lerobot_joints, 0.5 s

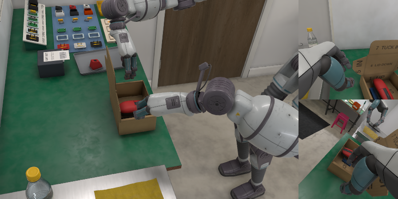R joints 75 34 -48 83 89 -83 -57, 746 -118 929, 0 0 -100, -6 100 0, 66, tips 21 14 153, 30 101 154, 5 101 154. L joints 52 53 -29 112 54 -52 54, 748 224 1020, 17 -57 -81, -99 -10 -14, 31, tips 21 -32 153, 29 -83 155, 6 -84 155. Torso joints 492. Base. Camera 980 914 1731, -23 -70 -68, -96 26 6
{"right_j1.pos": 74.5, "right_j2.pos": 33.6, "right_j3.pos": -48.2, "right_j4.pos": 83.3, "right_j5.pos": 88.5, "right_j6.pos": -83.1, "right_j7.pos": -57.2, "right_grip.pos": 56, "right_thumb_x.pos": 21.3, "right_thumb_y.pos": 14.4, "right_thumb_z.pos": 153.0, "right_index_x.pos": 29.7, "right_index_y.pos": 101.3, "right_index_z.pos": 154.0, "right_middle_x.pos": 5.3, "right_middle_y.pos": 101.0, "right_middle_z.pos": 153.9, "left_j1.pos": 51.7, "left_j2.pos": 53.1, "left_j3.pos": -28.7, "left_j4.pos": 112.1, "left_j5.pos": 53.9, "left_j6.pos": -51.9, "left_j7.pos": 53.8, "left_grip.pos": 26, "left_thumb_x.pos": 21.5, "left_thumb_y.pos": -32.5, "left_thumb_z.pos": 153.1, "left_index_x.pos": 29.4, "left_index_y.pos": -83.5, "left_index_z.pos": 154.6, "left_middle_x.pos": 5.5, "left_middle_y.pos": -84.0, "left_middle_z.pos": 154.6, "t1.pos": 492.2, "forward.pos": 0.0, "left.pos": 0.0, "turn_left.pos": 0.0}

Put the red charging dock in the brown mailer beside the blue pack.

{"right_j1.pos": 73.6, "right_j2.pos": 40.5, "right_j3.pos": -45.5, "right_j4.pos": 79.0, "right_j5.pos": 93.9, "right_j6.pos": -86.1, "right_j7.pos": -73.2, "right_grip.pos": 56, "right_thumb_x.pos": 21.3, "right_thumb_y.pos": 14.4, "right_thumb_z.pos": 153.1, "right_index_x.pos": 29.7, "right_index_y.pos": 101.3, "right_index_z.pos": 154.0, "right_middle_x.pos": 5.3, "right_middle_y.pos": 101.0, "right_middle_z.pos": 153.9, "left_j1.pos": 51.8, "left_j2.pos": 53.1, "left_j3.pos": -28.7, "left_j4.pos": 112.2, "left_j5.pos": 54.0, "left_j6.pos": -52.0, "left_j7.pos": 53.8, "left_grip.pos": 26, "left_thumb_x.pos": 21.6, "left_thumb_y.pos": -33.1, "left_thumb_z.pos": 153.1, "left_index_x.pos": 29.5, "left_index_y.pos": -83.9, "left_index_z.pos": 154.6, "left_middle_x.pos": 5.5, "left_middle_y.pos": -84.7, "left_middle_z.pos": 154.7, "t1.pos": 491.4, "forward.pos": 0.0, "left.pos": 0.0, "turn_left.pos": 0.0}
